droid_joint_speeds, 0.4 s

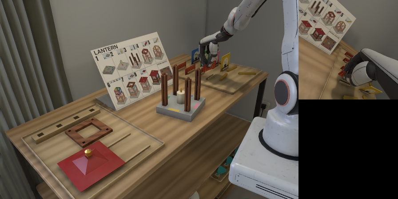R joints 54 21 106 45 31 -87, 510 -451 111, 5 -6 -100, 95 -31 7, 0, tips 21 57 176, 34 77 178, 9 78 178, -14 57 86, -30 57 78. Torso joints 474. Base. Camera 70 709 585, 51 -71 -49, -83 -56 -6

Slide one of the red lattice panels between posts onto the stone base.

[-0.29, -0.40, 0.32, -0.81, -0.43, 1.59, 1.00, 0.000, 0.000, 0.000, 0.000, 0.000, 0.000, 0.000, 0.000, 0.000, -0.002, 0.002, -0.010, -0.003, 0.005, -0.011, 0.000, 0.000, 0.000, 0.000]
